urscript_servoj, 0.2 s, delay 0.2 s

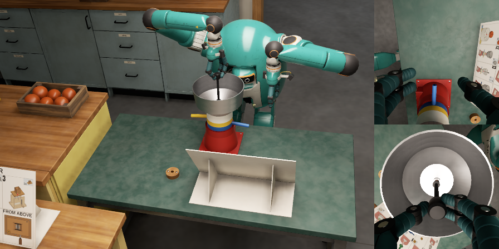R joints 148 57 -85 109 130 -90 -67, 358 -45 1128, 0 1 -100, -87 50 0, 15, tips 0 -18 144, 12 14 146, -12 15 146. L joints 102 77 -48 129 -67 104 81, 358 196 1035, 0 0 -100, 100 0 0, 62, tips 0 40 146, 12 -39 147, -12 -39 146. Torso joints 421. Base. Camera 1904 438 2101, -73 -31 -60, -32 94 -9
servoj([2.5869, 0.9911, -1.4897, 1.9042, 2.2704, -1.5628, -1.1759]) # right
rq_move(224) # right
set_thumb([0.000, -0.018, 0.144]) # right
set_index([0.012, 0.014, 0.146]) # right
set_middle([-0.012, 0.015, 0.146]) # right
servoj([1.7841, 1.3412, -0.8313, 2.2502, -1.1637, 1.8082, 1.4078]) # left
rq_move(130) # left
set_thumb([0.000, 0.040, 0.146]) # left
set_index([0.012, -0.039, 0.147]) # left
set_middle([-0.012, -0.039, 0.146]) # left
set_torso([0.421])
set_base([0.000, 0.000, 0.0000])

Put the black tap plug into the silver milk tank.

servoj([2.5550, 0.9920, -1.4946, 1.9381, 2.2450, -1.5280, -1.1606]) # right
rq_move(254) # right
set_thumb([0.000, 0.006, 0.133]) # right
set_index([0.012, -0.005, 0.138]) # right
set_middle([-0.012, -0.004, 0.138]) # right
rq_move(129) # left
set_base([0.000, 0.000, 0.0002])
